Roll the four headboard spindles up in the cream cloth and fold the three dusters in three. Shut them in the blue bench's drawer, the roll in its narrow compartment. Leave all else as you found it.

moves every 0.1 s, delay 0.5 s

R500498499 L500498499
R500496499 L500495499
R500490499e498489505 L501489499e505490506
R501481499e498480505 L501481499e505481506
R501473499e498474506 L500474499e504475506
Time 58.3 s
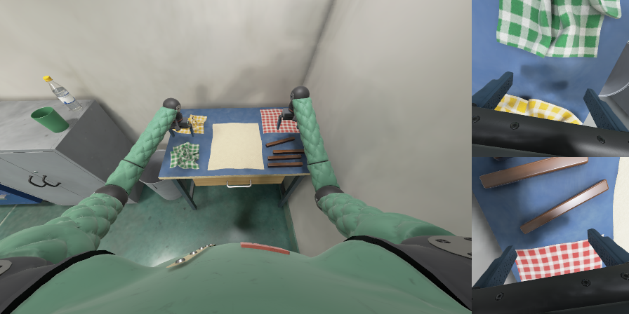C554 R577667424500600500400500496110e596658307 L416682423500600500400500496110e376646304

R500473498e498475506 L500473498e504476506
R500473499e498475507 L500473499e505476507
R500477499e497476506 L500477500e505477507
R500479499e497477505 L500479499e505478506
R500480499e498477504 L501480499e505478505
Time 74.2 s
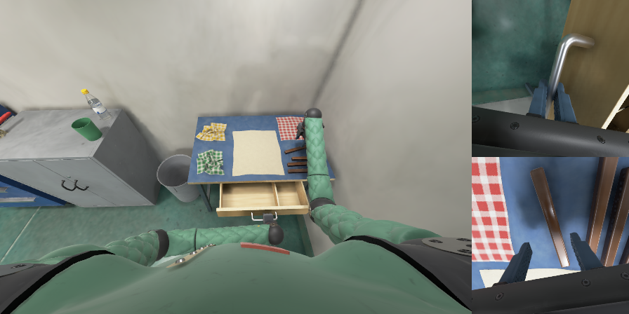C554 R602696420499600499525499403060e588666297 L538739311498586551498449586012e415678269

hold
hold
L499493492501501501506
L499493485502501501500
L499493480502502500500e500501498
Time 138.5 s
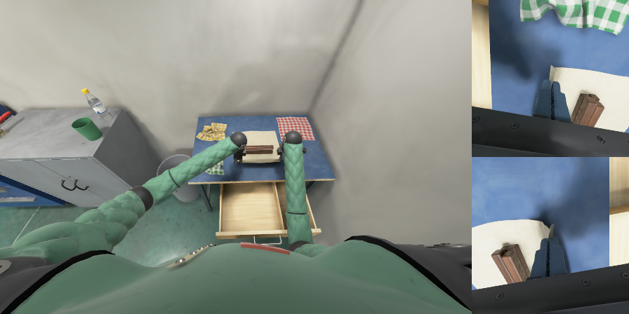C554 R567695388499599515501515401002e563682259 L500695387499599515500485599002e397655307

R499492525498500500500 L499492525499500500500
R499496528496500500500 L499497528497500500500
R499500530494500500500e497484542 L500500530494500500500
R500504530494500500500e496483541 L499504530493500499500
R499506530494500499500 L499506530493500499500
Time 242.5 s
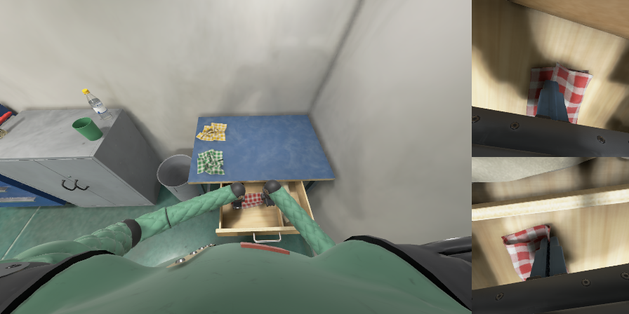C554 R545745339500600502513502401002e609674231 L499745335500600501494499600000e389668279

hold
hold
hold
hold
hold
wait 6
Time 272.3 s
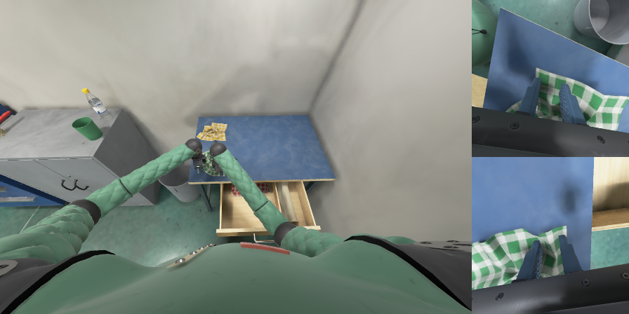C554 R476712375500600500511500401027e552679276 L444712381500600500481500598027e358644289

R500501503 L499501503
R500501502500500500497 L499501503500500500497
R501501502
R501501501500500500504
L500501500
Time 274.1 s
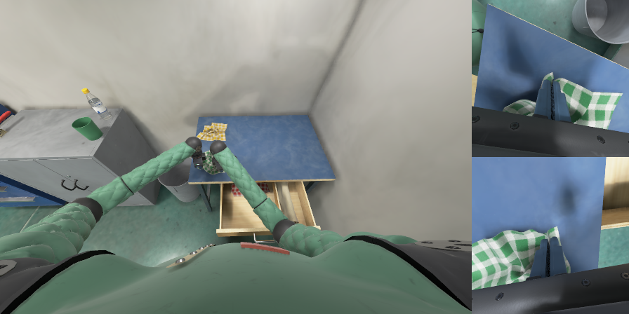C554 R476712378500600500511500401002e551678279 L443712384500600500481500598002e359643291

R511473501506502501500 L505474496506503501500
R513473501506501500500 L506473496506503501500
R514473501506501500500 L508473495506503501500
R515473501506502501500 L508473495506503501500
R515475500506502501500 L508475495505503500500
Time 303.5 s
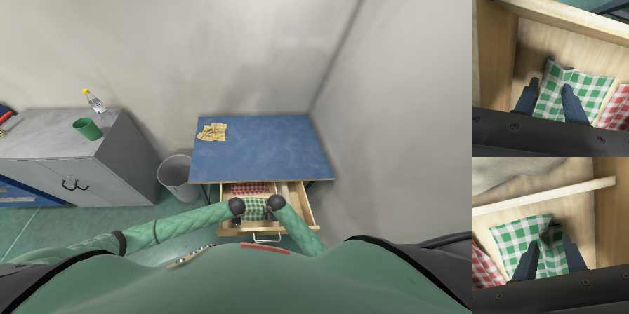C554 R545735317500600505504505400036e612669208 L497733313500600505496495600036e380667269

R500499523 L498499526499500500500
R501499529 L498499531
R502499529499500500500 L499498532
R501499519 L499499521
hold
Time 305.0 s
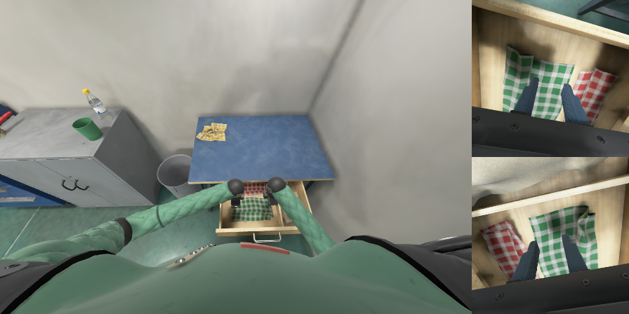C554 R546726334500600503504503400036e609673224 L497726332500600504496496600036e382665280

R500510502e494503503 L499510503499500500500
R502521504499500500500e492504505 L500520507
R502523504 L500523508499500499500
R502521504499500500500 L500521507499500499500
R501518502499500500500 L499518505498500500500
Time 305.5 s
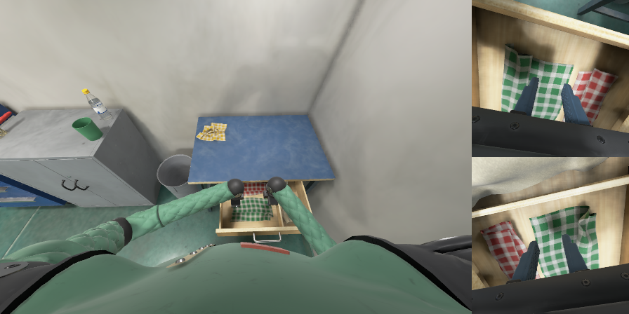C554 R546726334500600503504503400036e610673224 L497727332500600504496496600036e382665279

R501515501499500500500 L500516503
R500512500 L500513501
R500512499 L499511499
R499510499 L499510499
R500508499 L499509499
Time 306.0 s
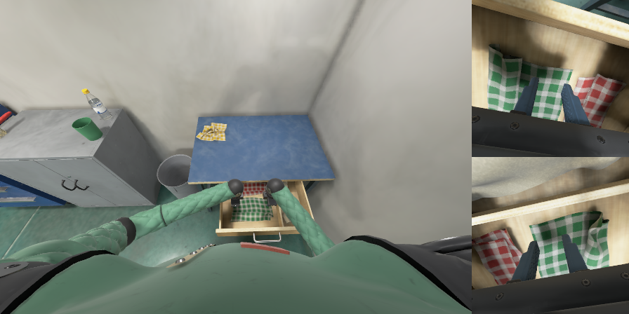C554 R547737337500600501504501400036e608674225 L497737336500600501496499600036e384665280

R500506499 L500506499
R499504499 L500503499
R499501500
R499501500500500500496 L499501499500500500496
R499501499
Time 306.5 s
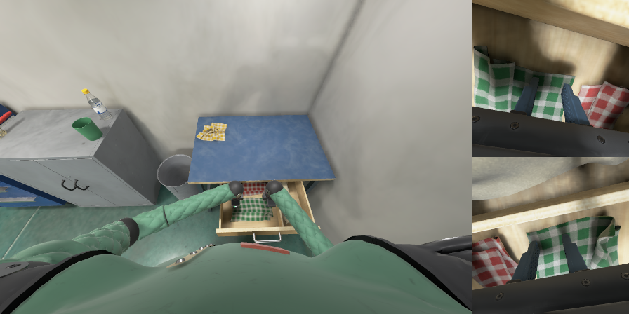C554 R547744337500600501504501400036e606674226 L497744337500600500496500600036e387667279

R500501498500500500493 L500501498500500500493
R500501497500500500494 L500501497
R500501496500500500493 L500501496500500500493
R500501495 L500501494
R500501494500500500493 L499502494500500500493
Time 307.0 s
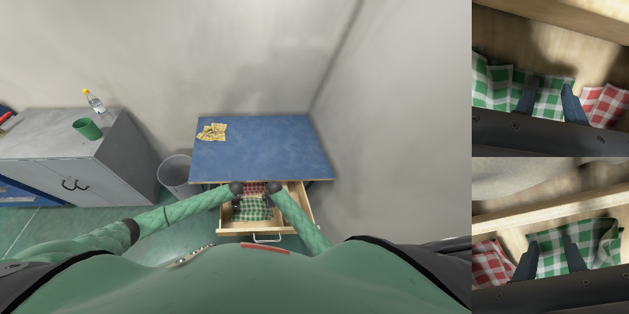C554 R547745337500600500504500400032e606675227 L497745337500600500496500600032e387667280

R500501493 L499501493
R500501494500500500495 L499502493500500500495
R500501494 L499502494
R500501495500500500497e496501497 L499502495499500500497
R500501496 L499502495
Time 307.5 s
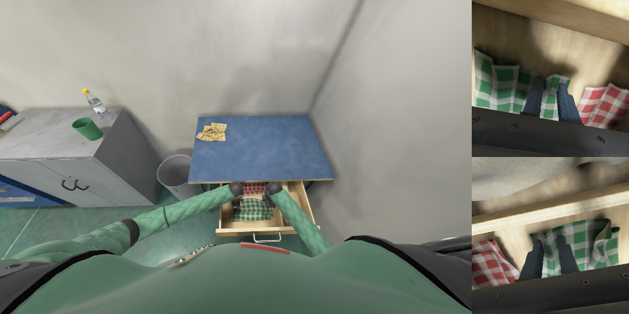C554 R547745336500600500504500400022e607674226 L497745336500600501496499600022e387667279

R500501497500500500497 L500502496500500500497
hold
hold
hold
hold
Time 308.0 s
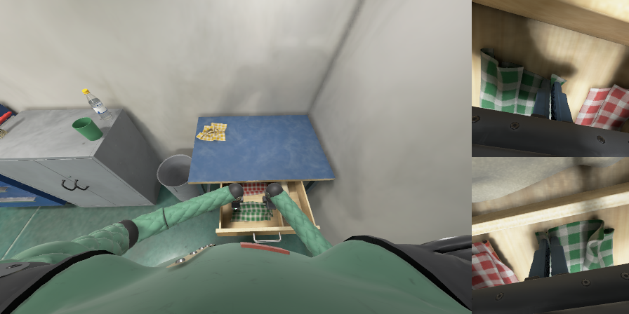C554 R547745334500600501504501400005e607674224 L497745334500600500496500600005e386667278

hold
R500493498 L499495496
R500486497501500499500 L499487495501500500500
R500480497503500500500 L499481496502500500500e494496503
R500478496503500500500 L500479496503500500500e494495504
R500477496504500500500 L500477495504500500500
R499476496505500500500 L500476494505500500500
R499474495506500500500 L498474493506500500500
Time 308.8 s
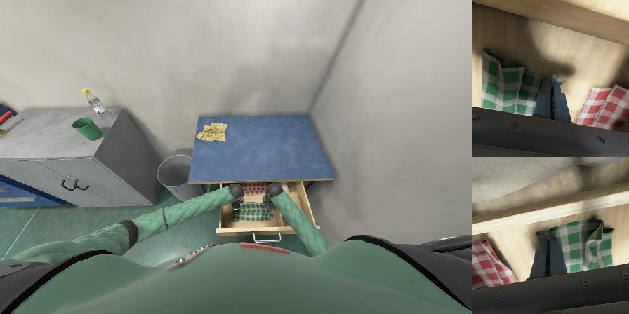C554 R547745333500600501504501400002e607674223 L497745333500600501496499600002e386667277

R499473494506500500500 L498474492506500500500
R498473494506500500500e504497489 L498473493506500501500
R498472495506500500500e502498490 L499472494506500501500
R498472496506500500500 L498472495506500500500
R498471498506500500500 L498471497506500500500
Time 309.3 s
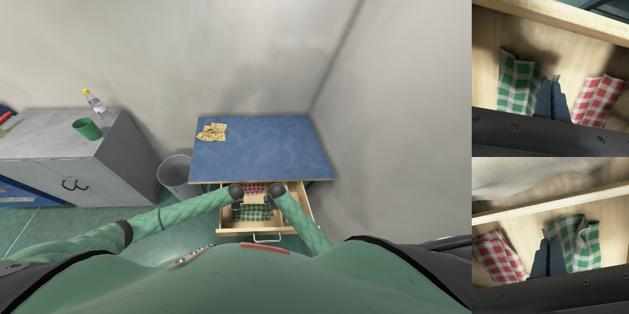C554 R547734332500600507504507400002e610672219 L497734331500600507496493600002e382665277

R498471499506500500500 L498472499506500500500
R499473500506500500500 L499473500505500501500
R499472501506500501500 L499472501506500501500
R499472502506500501500e501499498 L499472501506500500500
R498471502506500500500 L498472502506500500500
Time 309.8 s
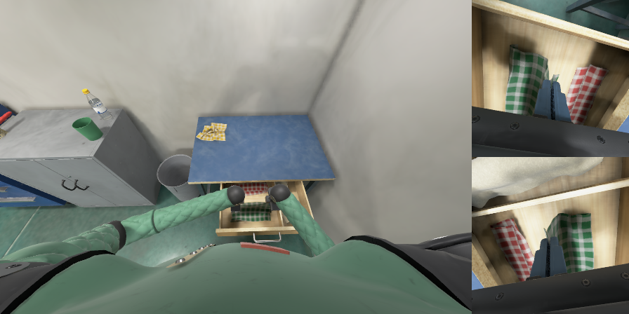C554 R547719329500598518504518402002e613669213 L496719328500598518496482598002e378664276

R498471503506500500500 L498471502506500500500
R498471504506500500500 L498471503506500500500
R498473505506500500500 L498473503506500501500
R499482503 L499482502
hold
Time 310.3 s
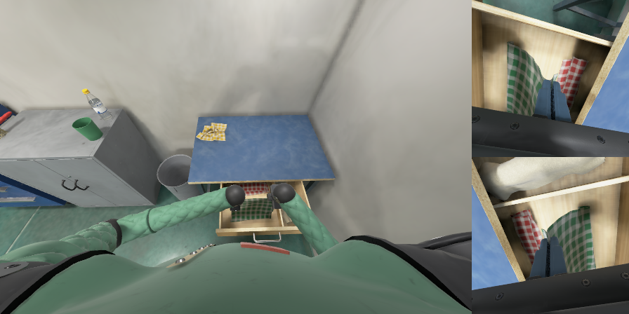C554 R546704330498596528504528404002e616668210 L496705328499596528496472596002e376662278

L500499500
hold
hold
hold
R499499498
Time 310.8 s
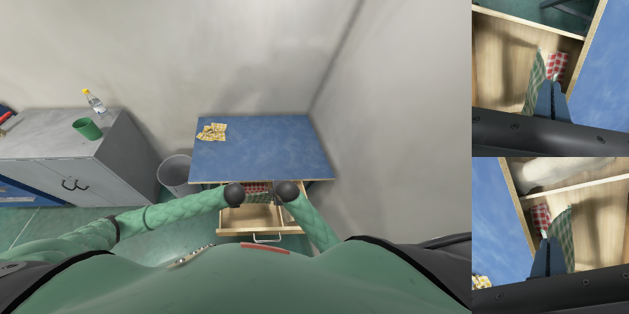C554 R546691332499593537504537407002e618667212 L495692330499593537497463593002e375661281

L499499498
hold
hold
hold
hold
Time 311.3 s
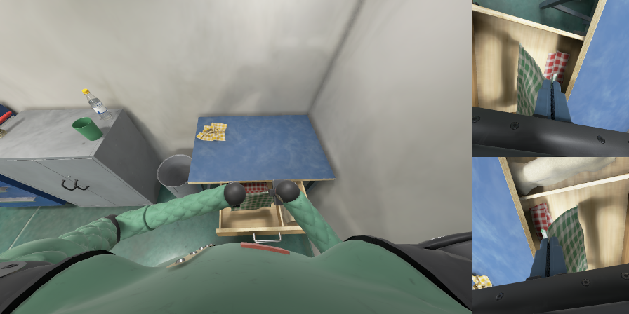C554 R546691332499593537504537407002e618667211 L495692330499593537497463593002e375661281

hold
hold
hold
hold
hold
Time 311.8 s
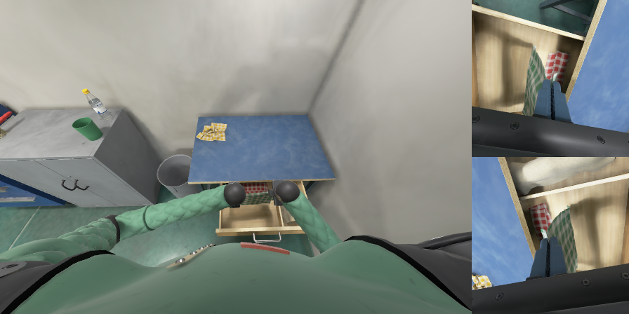C554 R546691332499593537504537407002e618667211 L495692330499593537497463593002e375661281

hold
hold
hold
hold
hold
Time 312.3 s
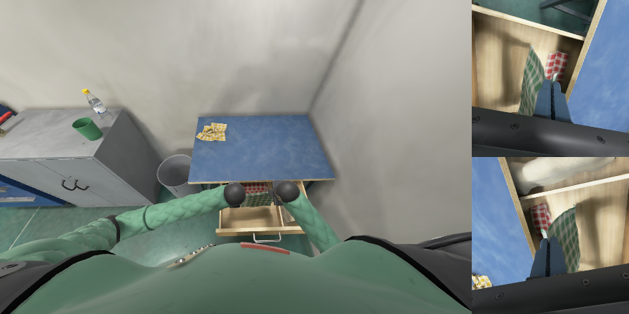C554 R546691332499593537504537407002e618667211 L495692330499593537497463593002e375661281

hold
hold
hold
hold
hold
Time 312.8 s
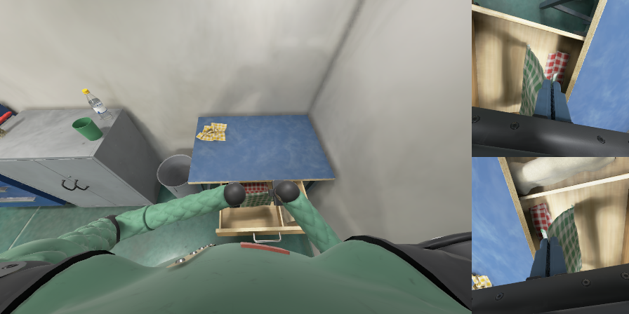C554 R546691332499593537504537407002e618667211 L495692330499593537497463593002e375661281

hold
hold
hold
hold
hold
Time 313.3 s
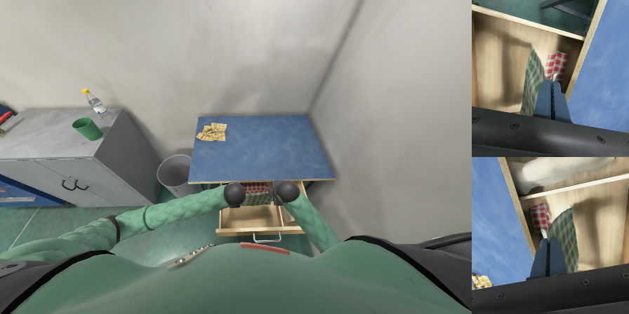C554 R546691332499593537504537407002e618667211 L495692330499593537497463593002e375661281

hold
hold
hold
hold
hold
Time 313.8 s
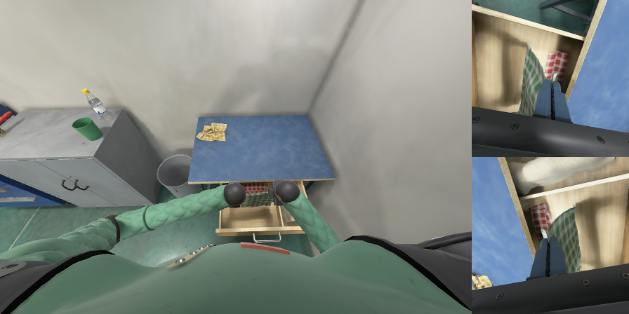C554 R546691332499593537504537407002e618667211 L495692330499593537497463593002e375661281

R499499490499500500500 L500499490
R500499482498500500500e499497489 L501499482498500500500
R500499480498500500500 L500499480497500500500
R500500482497500500500 L500499483497500500500
R500500486497500499500 L500500485497500500500
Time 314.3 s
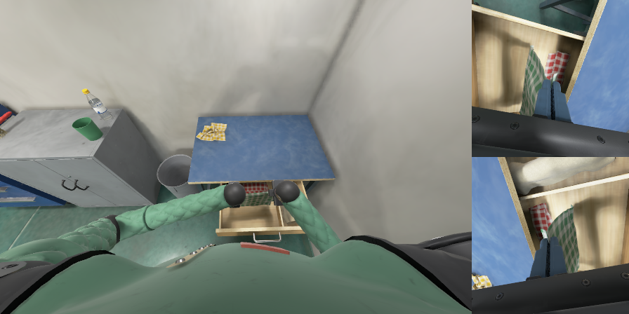C554 R546691332499593537504537407002e618667211 L495692330499593537497463593002e375661281

R500500489497500499500 L500500489497500499500
R500500492497500500500 L500500493497500499500
R500500495497500500500 L500501495498500500500
R500502498 L499502498499500500500
R499504500 L499504500
